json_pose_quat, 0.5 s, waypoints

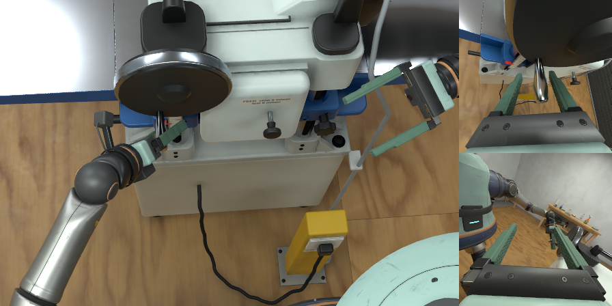R 392 -44 1122, -42 91 -7, 85 41 34, 80. L 485 266 923, 62 -48 -62, 1 -79 62, 57. Camera -32 241 2117, 36 -7 -93, -8 -100 4
{"right": {"position": [0.392, -0.044, 1.122], "rotation": [0.502, -0.283, -0.674, -0.462], "gripper": 0.080}, "left": {"position": [0.485, 0.266, 0.923], "rotation": [0.307, 0.894, 0.109, 0.308], "gripper": 0.057}}

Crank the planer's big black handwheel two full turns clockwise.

{"left": {"position": [0.429, 0.285, 0.947], "gripper": 0.080}}
